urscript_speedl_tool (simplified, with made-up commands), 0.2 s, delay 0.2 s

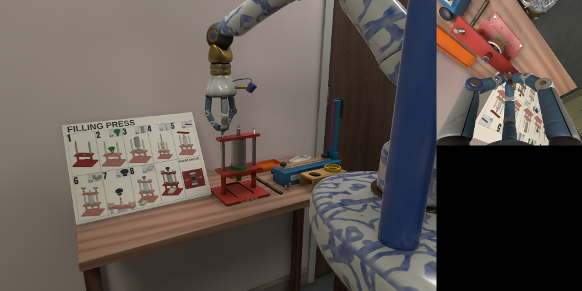R 5 188 876, 0 100 0, -76 0 -65, 10, tips 0 -14 146, 13 8 146, -8 6 145. Base. Camera 1137, -1 27 96, 100 3 0

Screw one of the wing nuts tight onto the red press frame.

speedl(in_tool([0.001, 0.001, 0.037, 0.00, 0.00, 0.00]), a=5)
rq_move(255)
set_thumb([0.000, 0.000, 0.000])
set_index([0.000, 0.000, 0.000])
set_middle([-0.004, -0.003, 0.005])
set_base([0.000, 0.000, 0.00])
